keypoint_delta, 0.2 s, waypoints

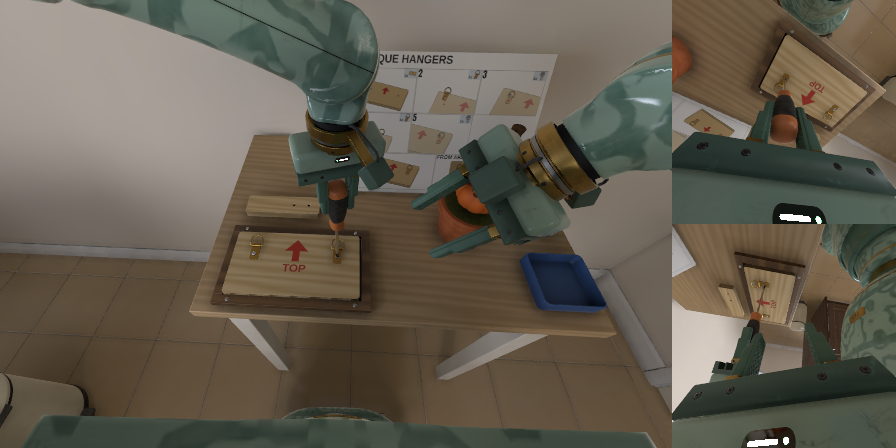R 120 281 205, -59 80 6, 24 25 -94, 56. L 2 326 282, 0 100 2, -97 1 -26, 29. Base. Head 1 54. Camera 516, 0 80 59, 100 0 0

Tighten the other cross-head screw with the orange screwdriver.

R500500500 L500503503528500515473501480 B500500500
